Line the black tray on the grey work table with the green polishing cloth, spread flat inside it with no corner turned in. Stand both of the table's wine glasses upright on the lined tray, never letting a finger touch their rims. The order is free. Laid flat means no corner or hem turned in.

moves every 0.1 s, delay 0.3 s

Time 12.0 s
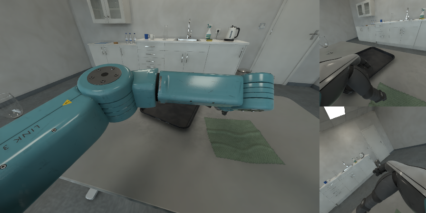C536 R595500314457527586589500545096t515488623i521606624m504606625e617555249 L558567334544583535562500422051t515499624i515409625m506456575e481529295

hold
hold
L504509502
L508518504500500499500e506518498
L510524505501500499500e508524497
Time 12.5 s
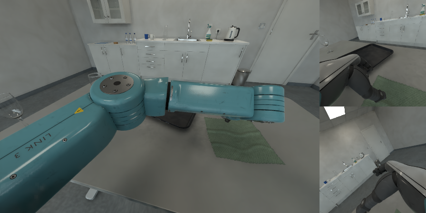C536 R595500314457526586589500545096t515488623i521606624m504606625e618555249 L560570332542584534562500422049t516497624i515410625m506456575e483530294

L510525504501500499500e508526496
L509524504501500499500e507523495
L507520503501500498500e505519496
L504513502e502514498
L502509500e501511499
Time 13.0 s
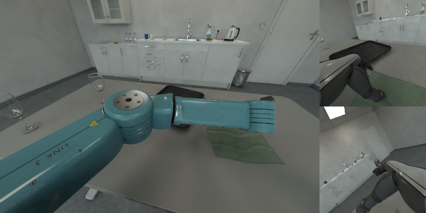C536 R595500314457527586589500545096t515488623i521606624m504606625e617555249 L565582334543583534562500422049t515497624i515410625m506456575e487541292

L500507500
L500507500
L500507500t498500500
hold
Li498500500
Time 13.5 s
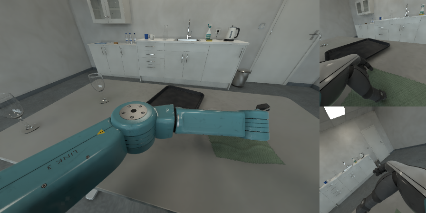C536 R595500314457526586589500545096t515488623i521606624m504606625e618555250 L566586335545582535562500422049t517497624i516410625m506456575e488546292

Lt497500500
Lt496500500
L500505501
L500504501t497496500i498504500
Lt498495500i499506500
L500504500
Lt498494500i499506500
Li499506500
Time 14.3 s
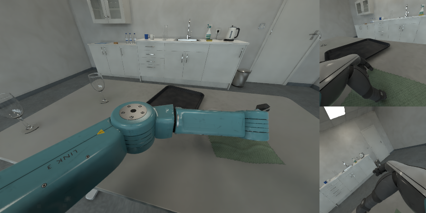C536 R595500314457526586589500545096t515488623i521606624m504606625e618555250 L566585335545582536562500422046t517495624i516412625m506456575e488545292

Lt498494500i499507500
hold
Lt498495500
Lt498495500i499506500
hold
Lt498495500i499506500
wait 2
Lt498496500
Lt498496500i500501500
hold
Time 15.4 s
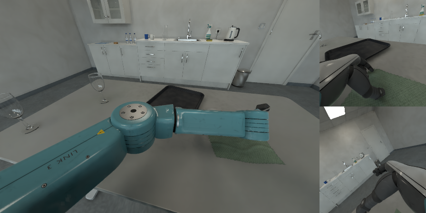C536 R595500314457526586589500545096t515488623i521606624m504606625e618555250 L566585335545582536562500422038t517489624i516415625m506456575e488545292

Lt498496500
Lt498496500
hold
Lt498498500i499504500m500500499
Lt498494499i500509500m500500497
Lt498491499i500511500
Li500511500m500500497
Lt499492499i500510499m500500497
Lt499493499i500510499m500500497
Lt499493499i500509499m500500497
Lt499493500i500507500m500500497
Li500506499m500500497
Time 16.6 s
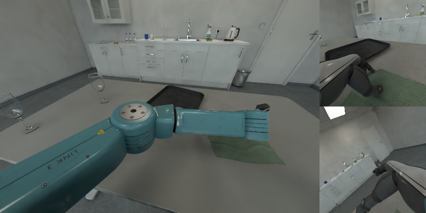C536 R595500314457526586589500545096t515488623i521606624m504606625e618555250 L566585335544582536562500422025t517480624i516424625m506456570e488545292

Lt499495500i500507499m500500497
Lt499495499i500507499m500500497
Lt498495500m500500497
Li499504500m500499498
Lt498496500
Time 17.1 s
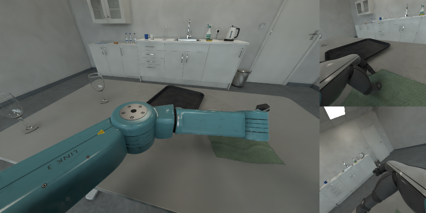C536 R595500314457526586589500545096t515488623i521606624m504606625e618555250 L566586334545582535562500422013t517472623i517433624m506456566e488546292

Lt498495499i500504500m500499499
Lt498494499i500505500
Li500504499
Lt499496499i500504499
Lt499496499i500505499
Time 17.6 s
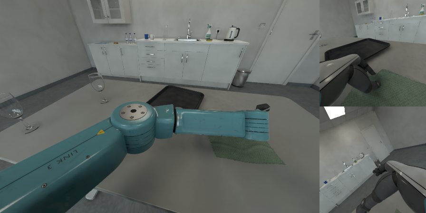C536 R595500314457526586589500545096t515488623i521606624m504606625e618555250 L566586334545582535562500422006t517468623i516438624m506455563e488546292

hold
hold
Lt499498500i500502500
Li500502500
Lt499498500i500503500
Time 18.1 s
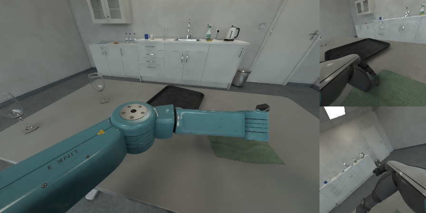C536 R595500314457526586589500545096t515488623i521606624m504606625e618555250 L566586335545582535562500422000t517462622i516443623m506455562e488546292

Lt499498500i500503499
Lt499497500i500503499
Li500503499
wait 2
Lt499498499i500504499
L500500502t499496498i501506498
L498494503t499495498
L497489504i501506498
L496486504t499498500i500503500
L497490503t499501501i500500501m500500501
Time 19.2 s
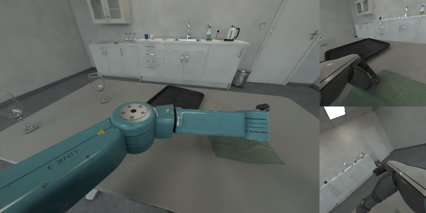C536 R595500314457526586589500545096t515488623i521606624m504606625e617555250 L566585335544583535562500422000t517460622i516444624m506455562e488545292

L499495502m500500502
Lt499499500i500502500m500500503
hold
Lt500498500
Li500502499
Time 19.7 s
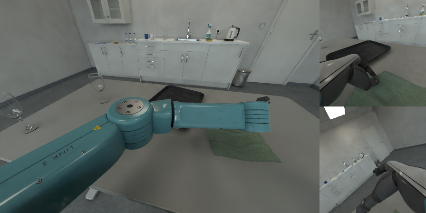C536 R595500314457526586589500545096t515488623i521606624m504606625e617555250 L564581336544583535562500422000t516461623i516444625m506455564e487543293

Lt500497499i500503499m500501501
L496496500501499502500
L489487500504496504500
L482483500506493506500
L478486499506491507500
L475492498506490507500t500497499
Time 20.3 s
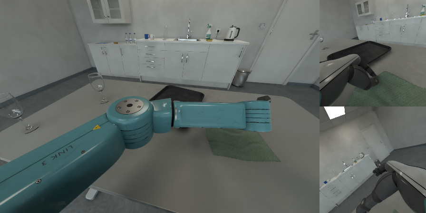C536 R595500314457526586589500545096t515488623i521606624m504606625e617555249 L562578336541583538564503423000t516460623i516445625m506456566e486542293

L473497497506490507500t500495499i501505498m500499499e496495503
L471499496506490508500t500494499i501506498m500499498
L471499496506490508500t500493498i501507498e495494503
L470501496505490509500t500492497i501508497m500500498e496481501
L467501498505491510500t501491497i502510496e496469499
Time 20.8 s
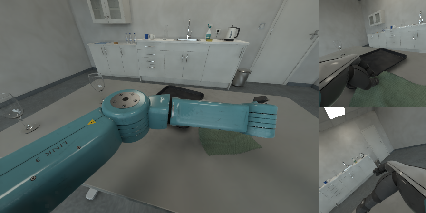C536 R595500314457526586589500545096t515488623i521606624m504606625e618555250 L548574336523582553575520437000t516460623i516445625m506455565e484539295

L464502501505493510500e493470500
L462505505505495510500e489479503
L463506510504499509500
L464503516501502505500e469498516
L466501522499505502500e460502519
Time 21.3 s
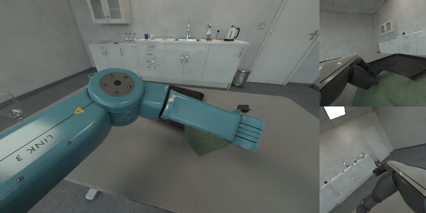C536 R595500314457526586589500545096t515488623i521606624m504606625e618555250 L529575336502577564577539450000t516459623i517444625m506455563e480527296

L469502527499508501500e457501517
L474504530499511501500t500495498i501507498m500500499e458498513
L479503533499512501500t500498499i500504499m500499500e462493508
L484502535499513500500m500500501
L489501534500514500500t500497499m500500502e465501505
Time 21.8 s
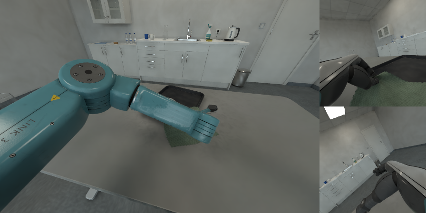C536 R595500314457526586589500545096t515488623i521606624m504606625e617555249 L512576348505577564569544442000t516459623i517444625m506455563e460526304

L492501534500514500500t500495499i501506498e468508505
L496500533500514500500t500494498i501507498m500501500
L500500532500514500500t500493498i501508497m500500499
L504500531500514500500t501491497i502509497
L505500526500514500500t501490497i502510496m500499499
